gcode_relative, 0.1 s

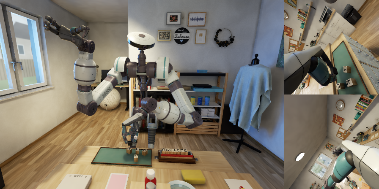R 705 -223 710, 75 64 16, 63 -77 12, 119, tips 21 -14 152, 30 130 154, 6 130 155. L 597 44 84, 45 11 -89, -35 93 -6, 11, tips 22 -35 153, 23 -78 154, 9 -54 80. Base. Camera 1339 273 546, -95 -20 -22, -21 98 1

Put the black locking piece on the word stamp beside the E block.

T2 G91 G1 X-3.3 Y27.3 Z-0.6 A-0.2 B0.1 C6.5 S0.0
T2 M100 (middle) 0.0 -1.3 -1.3
